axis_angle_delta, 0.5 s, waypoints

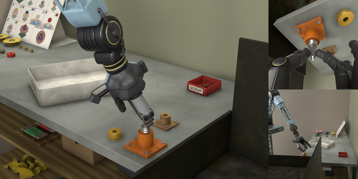R 772 -149 99, 44 1 -90, 9 99 5, 10, tips 0 -19 175, 30 96 176, 0 15 178, -30 97 176. Camera 278 -994 603, 44 80 -40, 87 -49 -1

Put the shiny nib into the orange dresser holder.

position: 0.0 0.0 3.6; rotation: -0.34 0.29 0.89 5.8; gripper: 4.0; thumb: 0.0 -1.6 0.0; index: 0.0 2.1 -1.3; middle: 0.0 1.6 0.0; ring: 0.0 2.2 -1.4
